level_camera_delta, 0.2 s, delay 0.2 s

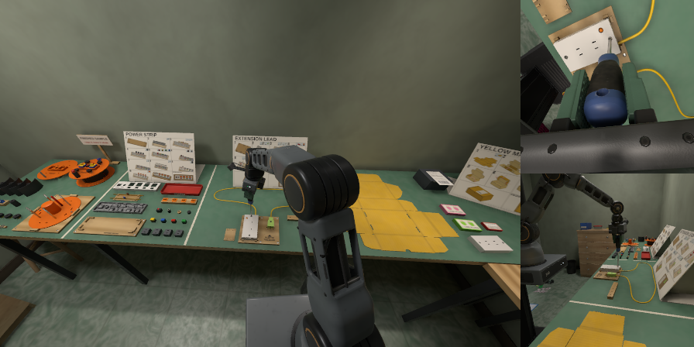R -43 542 502, -17 98 4, 26 1 96, 31. Base. Camera 745, 0 65 76, 100 0 0

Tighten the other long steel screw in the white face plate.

R499495500500440500491 B500500500
